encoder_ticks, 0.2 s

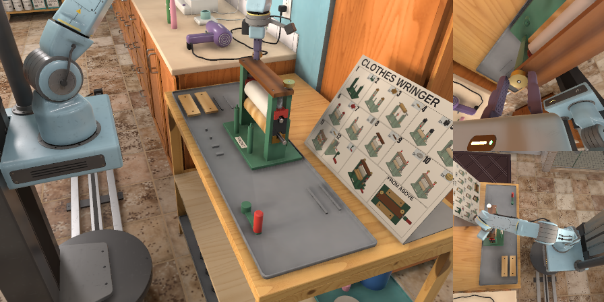R joints -22 37 -40 90 6 73 166, 604 -35 251, 1 0 -100, -52 -85 -1, 33. Torso joints 521. Base. Camera 176 -967 644, 28 76 -58, 94 -34 1
1802,2467,1595,3069,2111,2880,3941,33,521,0,0,2048

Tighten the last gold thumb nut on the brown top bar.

1803,2466,1597,3069,2110,2880,3936,40,521,0,0,2048
